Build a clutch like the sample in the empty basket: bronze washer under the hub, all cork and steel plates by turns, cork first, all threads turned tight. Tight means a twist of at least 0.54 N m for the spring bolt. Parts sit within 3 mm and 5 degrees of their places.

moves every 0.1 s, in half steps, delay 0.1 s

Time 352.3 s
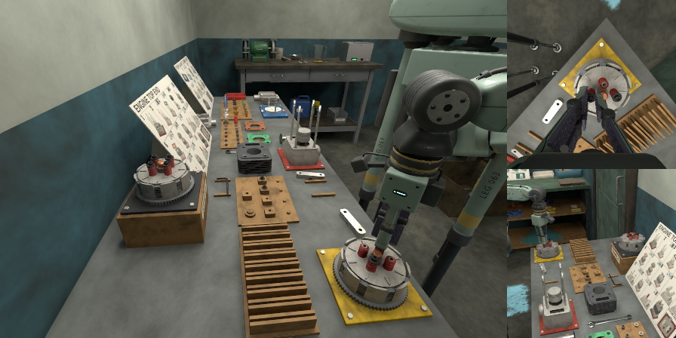C531 R559581329501600500438500421012e647519313

hold
R500500500500500500488
hold
hold
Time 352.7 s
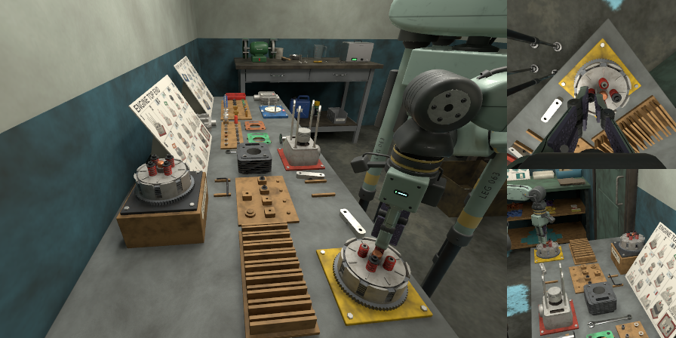C531 R559581329501600500439501421008e648519313

hold
R500500500500504500500
R500500500500540500500
R498500501500584500500
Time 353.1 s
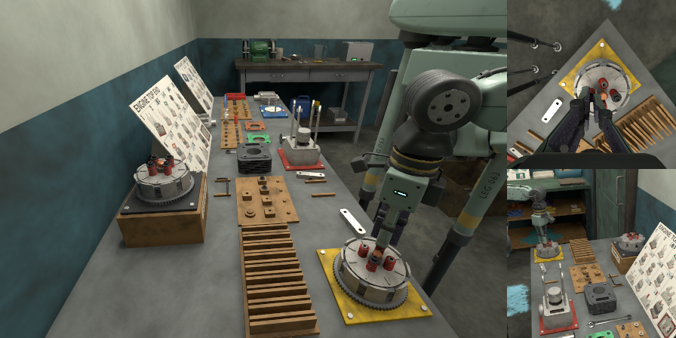C531 R559581329501600500435501424005e647519313

R498500501500608500500
R498500501500614500500
R500500503500614500500e488558476
R500500503500614500500e494526490
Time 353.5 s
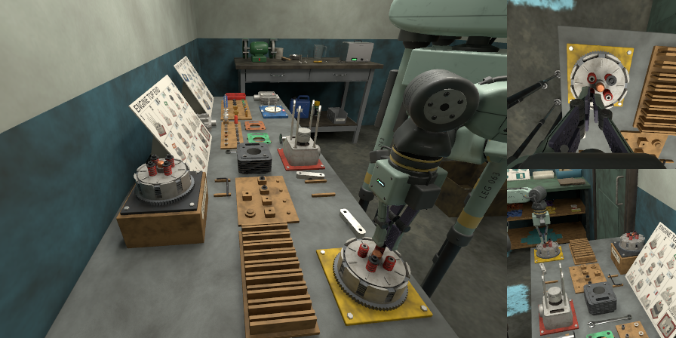C531 R559581329501600500400501494005e645531307

R500500503500616500500e495516494
R501500502500616500500e500502500
R501500502502614499500e503492503
R501500502502616499500e500500500
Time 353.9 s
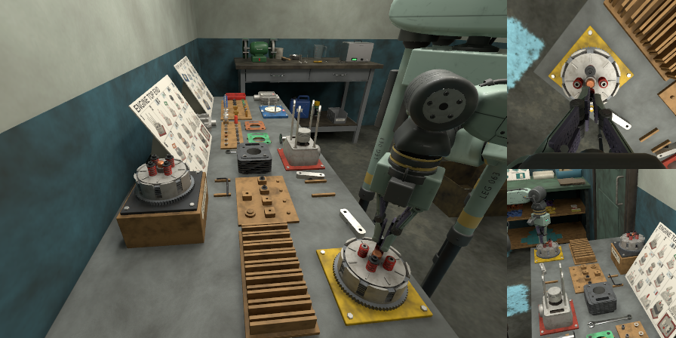C531 R559581330500600500432501573005e644536305

R501500502500614500500e501498502
R501500502500618500500e502506499
R500500500500618500500e500502500
R502500499500614500500e501500502
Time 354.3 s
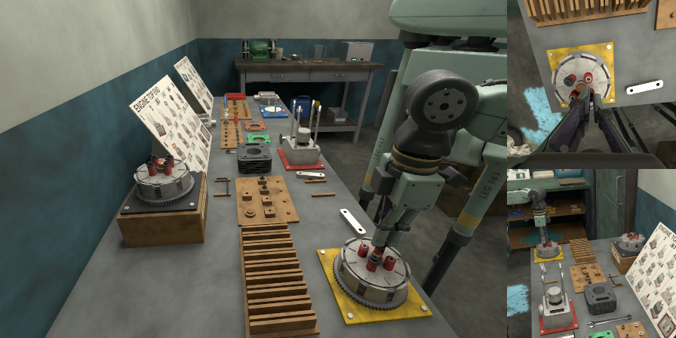C531 R559581330500600500512500599005e645536305

R502500499500614500500e501500502
R502500499500614500500e503496503
R502500499500618500500e501500502
R500500500500614500500e500502500
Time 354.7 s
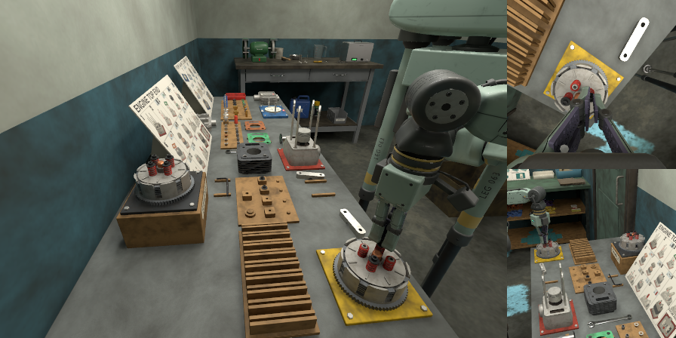C531 R560581330500600500584500554005e645536305

R500500500500614500500e498498501
R499500498500618500500e499504498
R499500498500618500500e501496502
R499500498500616500500e501496502
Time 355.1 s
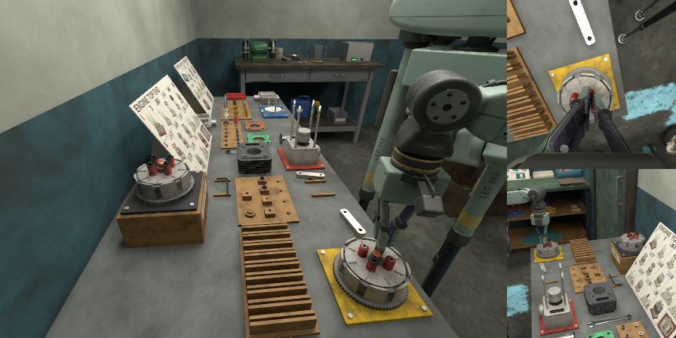C531 R560582329500600500596500472005e645536305

R499500498500616500500e499504498
R499500498500614500500e500498500
R500500500500578500500e504488505
R500500500500530500500
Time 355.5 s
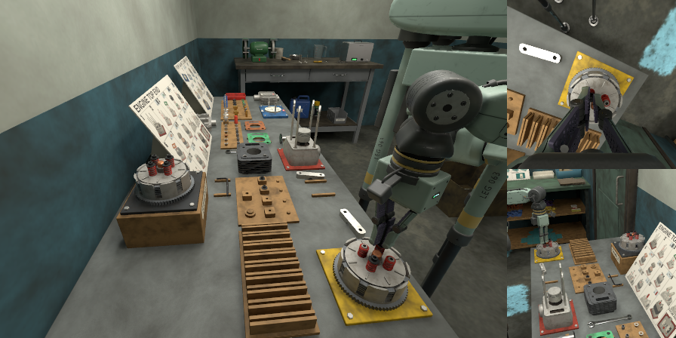C531 R559582329500600500543500410005e645536305

hold
hold
R500500500500500500510
R500500500500500500506
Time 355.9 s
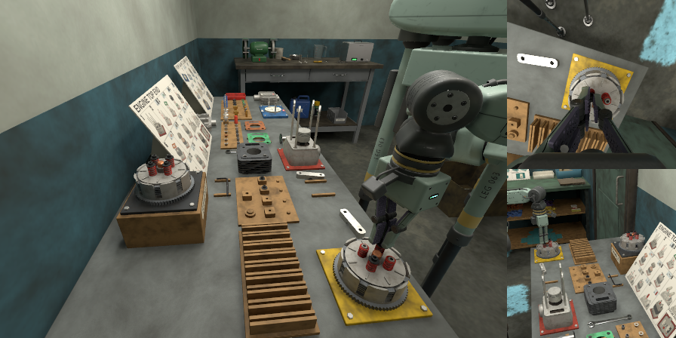C531 R559582329500600500538500407005e645535306

hold
hold
R500500500500482500500
R501498502500438500500e510464515
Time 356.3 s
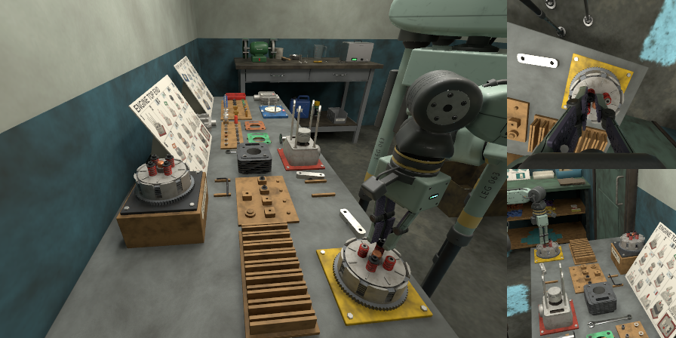C531 R559582329500600500539500408012e645535306

R501498502500400500500e514440525
R501498502500384500500e513434531
R501498502500382500500e507466518
R500500500500386500500e507486508
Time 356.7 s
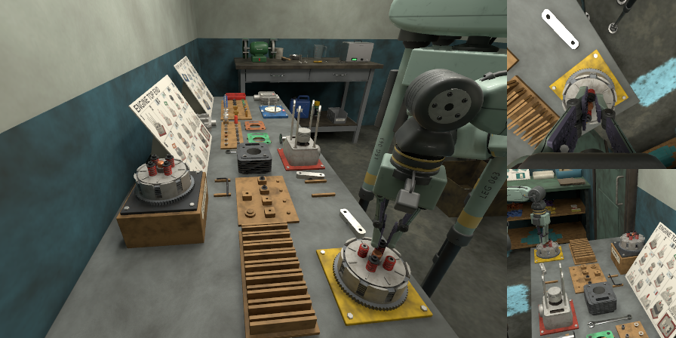C531 R560581329501600500591499458012e648524310

R500500500500384500500e503494503
R501500502500382500500e499502498
R500500503500386500500e499502498
R498500501500386500500e500498500
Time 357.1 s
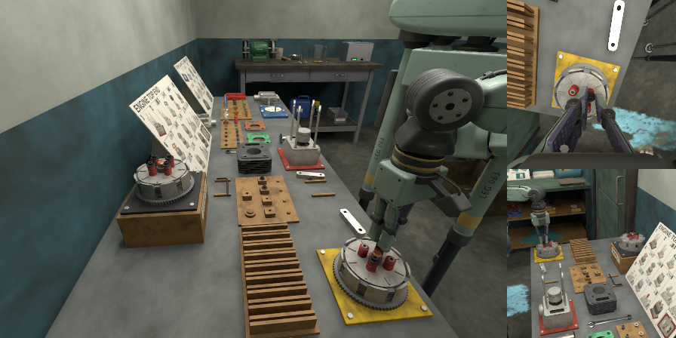C531 R560581330500600500590500543012e648523311

R498500501500384500500e497506497
R498500501500384500500e497506497
R498500501500384500500e497498500
R498500501500384500500e497502497
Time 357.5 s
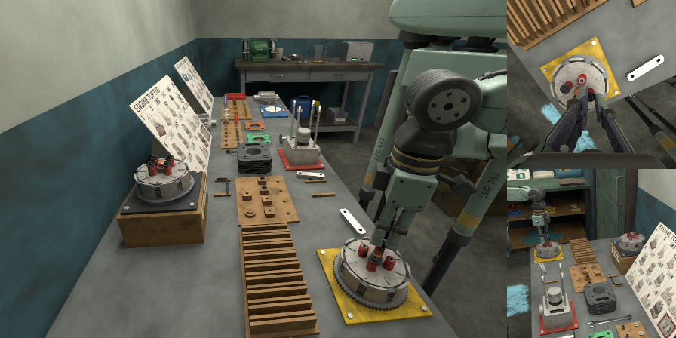C531 R559581330500600500526500596012e648523311

R500500500500382500500e498496501
R499500498500384500500e500494503
R499500498500384500500e496504498
R499500498500384500500e495506497
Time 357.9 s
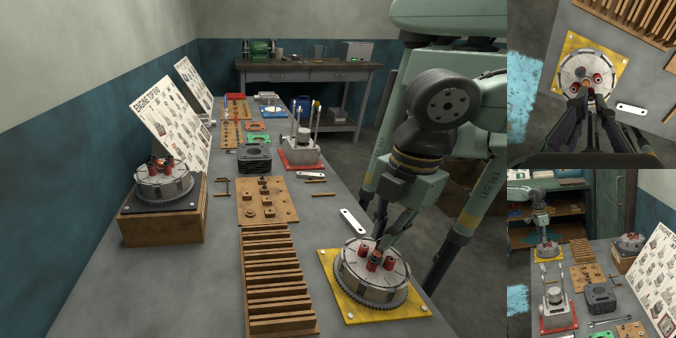C531 R559581330500600500442500582012e647522311

R499500498500386500500e498498501
R499500498500384500500e499502498
R499500498500382500500e500498500
R500500497500386500500e503494503
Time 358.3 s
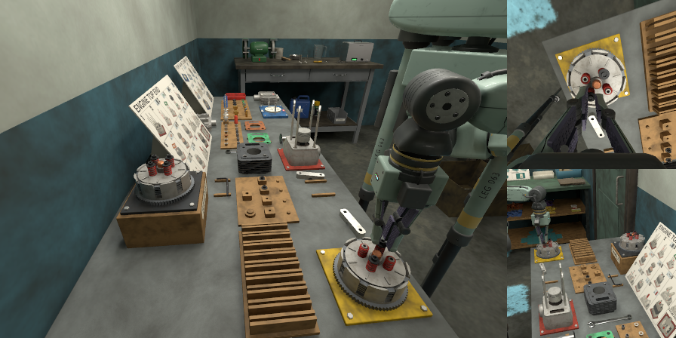C531 R559581330500600500400500509012e647523311

R502500499500384500500e502504499
R500502500500386500500e502490506
R500504500500402500500
R502502499500446500500
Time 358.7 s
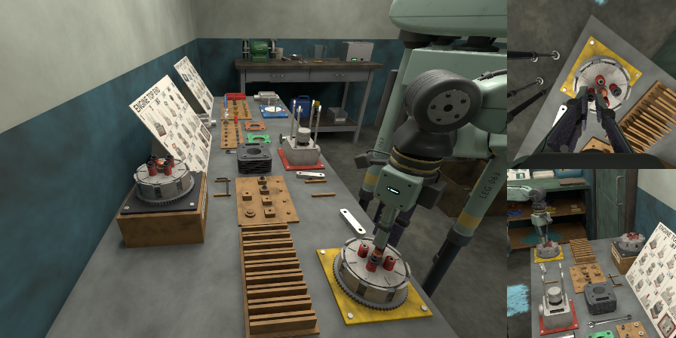C531 R559582329501600500428501430012e647522311

hold
R500500500498498501500
hold
hold
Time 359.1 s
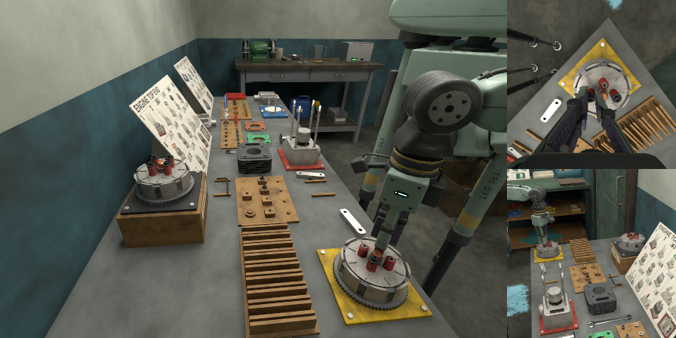C531 R559582329500600500439500421012e648518313

R500500500500502500488
hold
hold
hold
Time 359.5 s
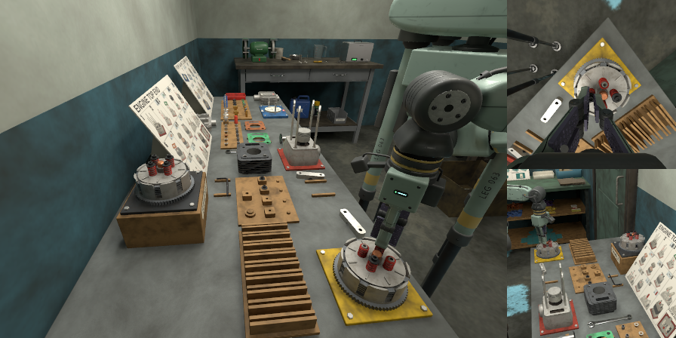C531 R559582329500600500439500421006e648518313

hold
R500500500
R500500500500518500500
R500498500500562500500
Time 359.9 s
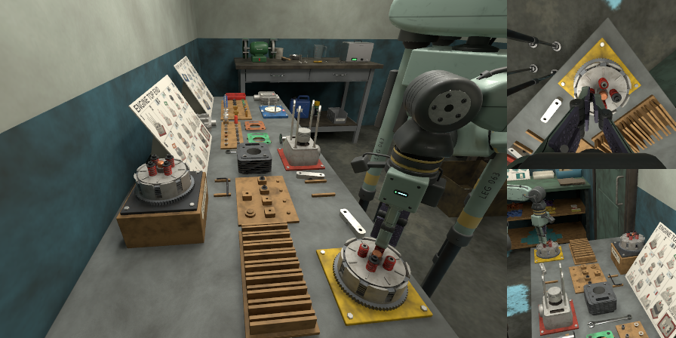C531 R559582329500600500437500422005e648518313

R498498501500600500500
R498498501502614499500e485558471
R498498501500612500500
R500498503500614500500
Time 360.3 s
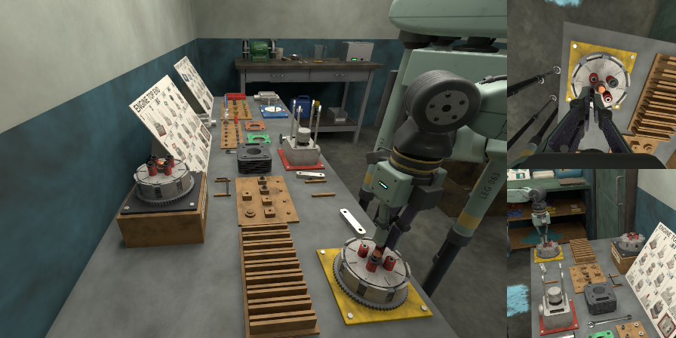C531 R559582329501600500401501483005e646529308

R501500502500618500500e488526489
R501500502500614500500e496504498
R501500502500616500500e500500500
R501498502500616500500e501488504
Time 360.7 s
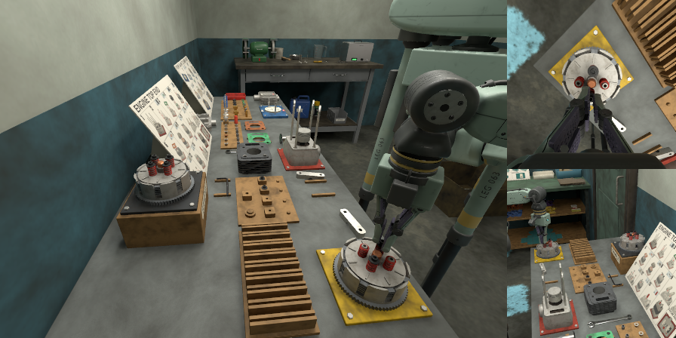C531 R559582330500600500424500565005e644536305

R501498502500616500500e498498501
R501500502500614500500e500502500
R500500500500614500500e500500500
R500500500500616500500e500500500
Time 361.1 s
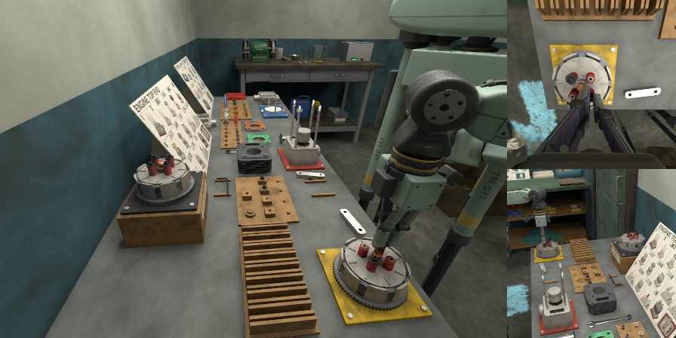C531 R559582330501600500502500600005e644536305

R502500499500614500500e501500502
R502500499500614500500e503502500
R502500499500614500500e503494503
R500500500500614500500e501496502
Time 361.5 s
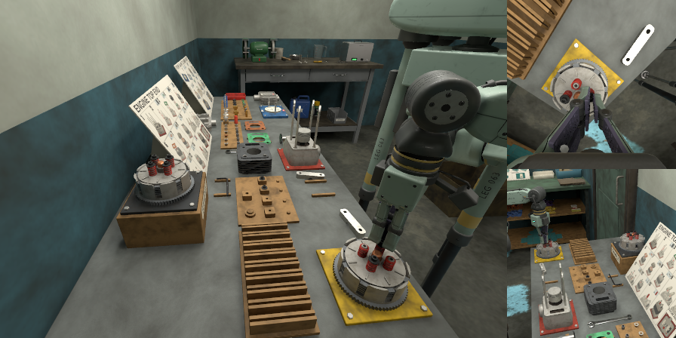C531 R560582330501600500577499563005e645536305

R500500500500614500500e499506498
R499500498500616500500e500500500
R499500498500614500500e501496502
R499500498500616500500e503498500
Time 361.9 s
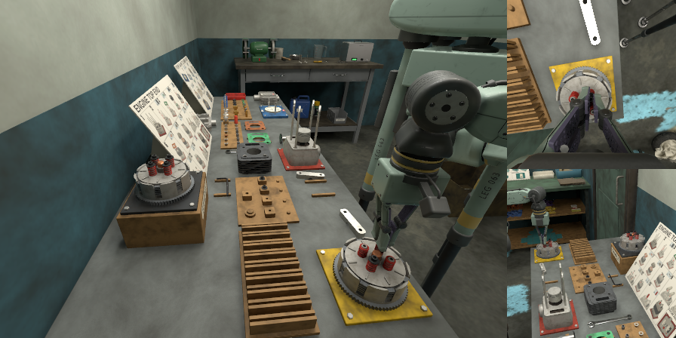C531 R560582329501600500598499482005e645536305

R499500498500618500500e503498500
R499500498500614500500e497508497
R499500498500596500500e493522492
R500500500500554500500
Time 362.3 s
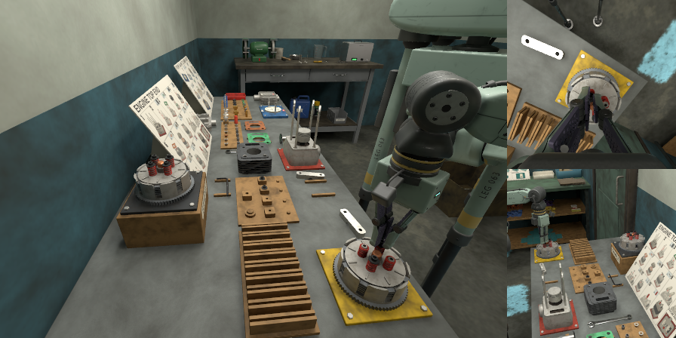C531 R559582329501600500551499414005e645536305

hold
R500500500500502500500
hold
hold
R500500500500500500510
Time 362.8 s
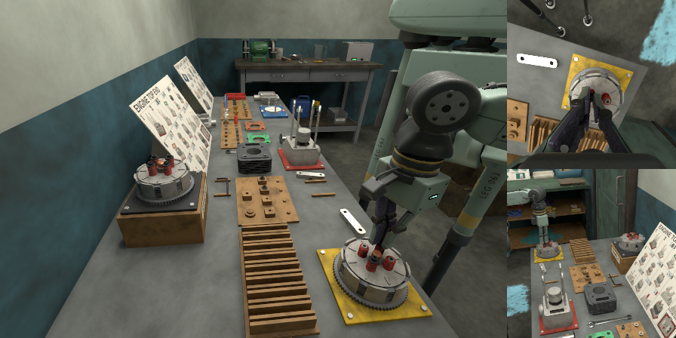C531 R559582329500600500538500407005e644539304

R500500500500500500506
hold
R500500500
R500498500500482500500
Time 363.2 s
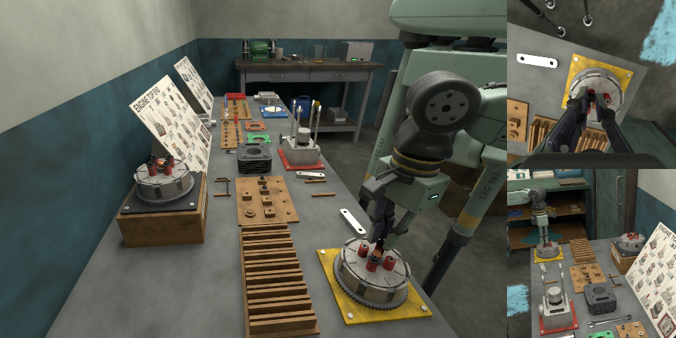C531 R559582329500600500538500407012e644539304

R500498500500438500500e510466512
R501498502500400500500
R503498503500388500500e517440525
R501500502500382500500e515434529
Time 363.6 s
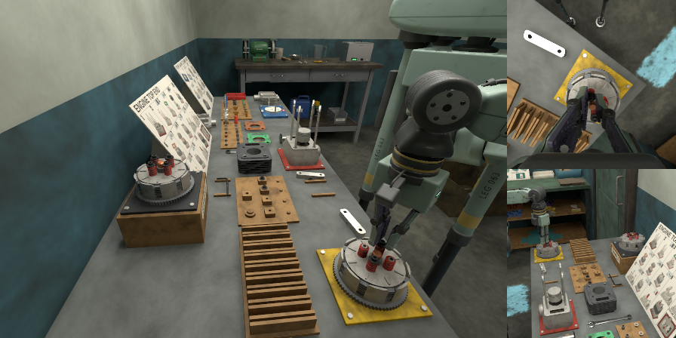C531 R559581329501600500572499430012e646533306

R501500502500386500500e511454522
R500498500498384501500e505478512
R498500501498384501500e503498500
R500500503500382500500e499506496
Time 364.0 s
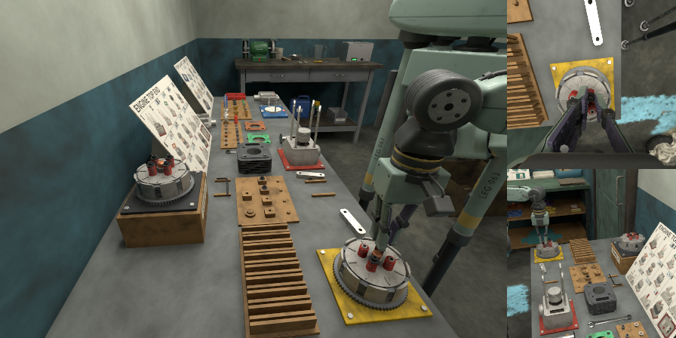C531 R560581329501600500599499510012e648523311

R500500503501386502500e503496503
R498500501500386500500e503496500
R500500500500386500500e499502498
R497500500500384500500e499500498
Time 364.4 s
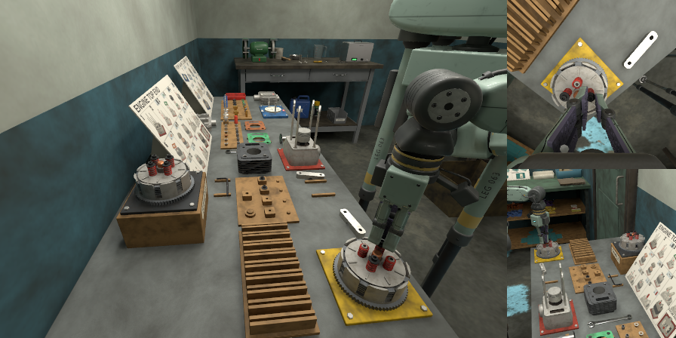C531 R560581330500600500555500583012e648522311

R497500500500382500500e497504497
R498500501500386500500e496506495
R500500500500386500500e499500498
R499500498500386500500e499500498
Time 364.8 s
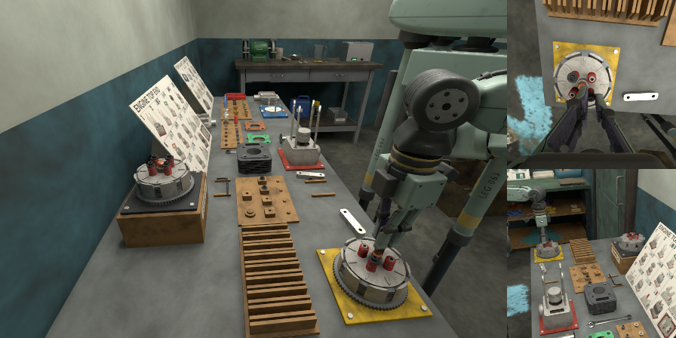C531 R559581330501600500472500596012e647523311

R499500498500382500500e500498500
R499500498500384500500e501492504
R499500498500384500500e500502500
R499500498500386500500e499510496
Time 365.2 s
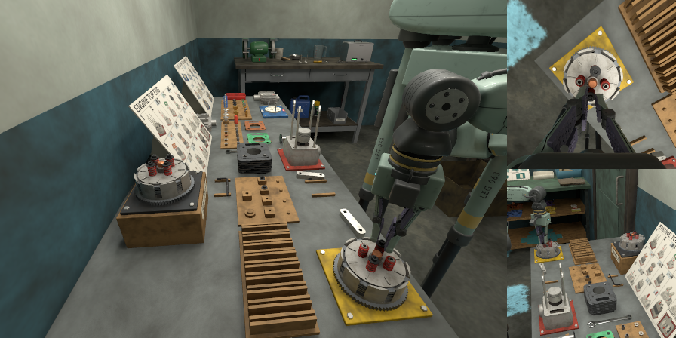C531 R559581330501600500408501540012e647522311

R500500497498386501500e500502500
R502500499498386501500e503502500
R502502499500384500500
R502504499500402500500
